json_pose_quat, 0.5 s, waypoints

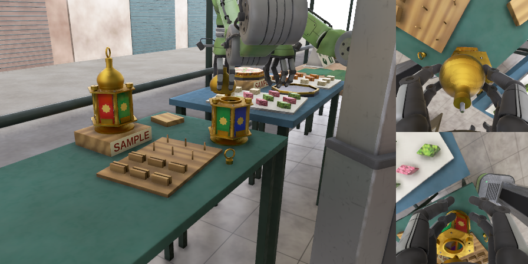R 460 -135 195, 0 -1 -100, -99 -11 0, 26, tips 19 -21 146, 18 21 147, -18 21 147, -18 -21 146. L 466 83 207, 0 1 -100, 94 -33 0, 72, tips 19 44 146, 18 -44 146, -18 -44 146, -18 44 147. Base. Camera -495 582 422, 87 -37 -34, -39 -92 0
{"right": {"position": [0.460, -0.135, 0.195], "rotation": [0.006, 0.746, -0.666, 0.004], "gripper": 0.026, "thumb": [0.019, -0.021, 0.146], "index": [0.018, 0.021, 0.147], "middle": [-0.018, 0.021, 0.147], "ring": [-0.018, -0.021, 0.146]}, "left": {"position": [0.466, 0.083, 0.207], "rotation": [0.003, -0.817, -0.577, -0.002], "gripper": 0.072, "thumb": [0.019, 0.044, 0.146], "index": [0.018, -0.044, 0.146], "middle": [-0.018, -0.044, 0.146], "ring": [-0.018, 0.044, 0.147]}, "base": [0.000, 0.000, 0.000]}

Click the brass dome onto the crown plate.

{"right": {"position": [0.460, -0.136, 0.195], "rotation": [0.006, 0.746, -0.666, 0.003], "middle": [-0.018, 0.022, 0.147]}, "left": {"position": [0.471, 0.046, 0.188], "rotation": [-0.001, -0.817, -0.577, -0.001], "gripper": 0.057, "thumb": [0.019, 0.009, 0.138], "index": [0.018, 0.008, 0.129], "middle": [-0.018, 0.007, 0.128], "ring": [-0.018, -0.009, 0.128]}}
